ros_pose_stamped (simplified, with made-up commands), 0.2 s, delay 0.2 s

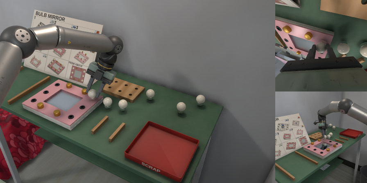R 607 37 63, -38 24 -89, 19 -92 -33, 36. Base. Camera -82 -535 702, 72 37 -58, 48 -88 3
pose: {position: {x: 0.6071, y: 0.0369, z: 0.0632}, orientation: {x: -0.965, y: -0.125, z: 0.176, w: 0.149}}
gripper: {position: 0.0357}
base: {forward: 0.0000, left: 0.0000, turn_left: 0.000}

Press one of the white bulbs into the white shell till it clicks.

pose: {position: {x: 0.6063, y: 0.0377, z: 0.0632}, orientation: {x: -0.966, y: -0.124, z: 0.174, w: 0.146}}
gripper: {position: 0.0507}
base: {forward: -0.0001, left: 0.0000, turn_left: 0.000}
